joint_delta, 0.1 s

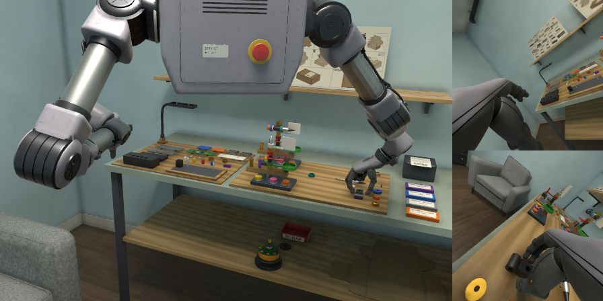R joints 12 43 52 83 -75 -96, 381 -545 816, 0 1 -100, 50 86 1, 37, tips 15 21 124, 23 73 125, 5 73 125, -11 40 66, -27 38 59. L joints -44 21 136 -17 -27 34, 339 310 1030, 50 0 -86, -86 0 -50, 96, tips 15 12 123, 26 -105 124, 5 -106 125, -16 -106 122, -40 -102 103. Torso joints 651. Base. Camera -864 108 1377, 95 -12 -30, -12 -99 2

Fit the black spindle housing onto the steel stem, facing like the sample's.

R511493481492500488499t500501500i500500500m500500500r500500500l500500499 Lt500500500m500500500l500500500 B500500500
